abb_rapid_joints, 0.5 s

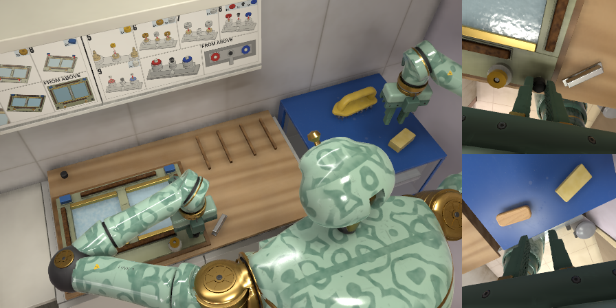R joints 131 76 -99 118 -122 131 10, 399 -366 1060, 0 0 -100, -25 -97 0, 28. L joints 84 62 -79 141 -135 115 40, 342 227 907, 0 0 -100, 0 -100 0, 19. Torso joints 264. Base. Camera -158 325 1938, 55 -21 -81, -35 -94 1
T_ROB_R: MoveAbsJ [130.5,76.1,-99.0,118.3,-121.8,131.0,10.5], vmax, fine, tool0;
T_ROB_R: g_MoveTo 28.3;
T_ROB_L: MoveAbsJ [84.5,61.6,-78.8,140.8,-135.5,115.0,40.3], vmax, fine, tool0;
T_ROB_L: g_MoveTo 18.7;
Set_torso [264.5];
Set_base [0.0,0.0,0.0];

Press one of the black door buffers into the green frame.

T_ROB_L: MoveAbsJ [83.6,61.5,-79.3,140.5,-136.4,114.3,40.5], vmax, fine, tool0;
T_ROB_L: g_MoveTo 0.0;
